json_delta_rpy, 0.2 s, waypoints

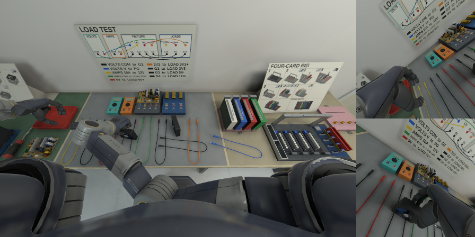R 387 289 89, 0 0 -100, 98 -19 0, 20, tips 15 28 124, 24 64 126, 6 64 125, -10 40 64, -21 39 58. L 387 530 208, 0 0 -100, -100 0 0, 37, tips 15 -21 124, 24 -73 125, 7 -73 125, -10 -40 66, -22 -39 60. Base. Head 0 57. Camera 102 4 646, 54 0 -84, 0 -100 0

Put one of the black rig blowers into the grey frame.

{"right": {"position": {"x": -0.4, "y": -1.2, "z": 10.2}, "rotation": {"roll": 0.0, "pitch": 0.0, "yaw": 0.5}, "grip": 0.05, "thumb": {"thumb_x": 1.7, "thumb_y": 20.2, "thumb_z": -6.6}, "index": {"index_x": -2.0, "index_y": -11.0, "index_z": -3.5}, "middle": {"middle_x": -0.5, "middle_y": -11.0, "middle_z": -4.3}, "ring": {"ring_x": 0.0, "ring_y": 0.0, "ring_z": -2.9}, "little": {"little_x": 1.0, "little_y": 0.5, "little_z": -2.9}}, "left": {"position": {"x": 0.1, "y": 0.1, "z": -0.1}, "thumb": {"thumb_x": 0.1, "thumb_y": 0.2, "thumb_z": 0.0}, "index": {"index_x": 0.0, "index_y": -0.1, "index_z": 0.0}, "middle": {"middle_x": 0.0, "middle_y": -0.1, "middle_z": 0.0}, "ring": {"ring_x": 0.0, "ring_y": 0.1, "ring_z": -0.1}, "little": {"little_x": 0.2, "little_y": 0.0, "little_z": 0.1}}, "base": {"forward": 0.0, "left": 0.1, "turn_left": 0.0}, "head": {"pan": -0.1, "tilt": -0.1}}
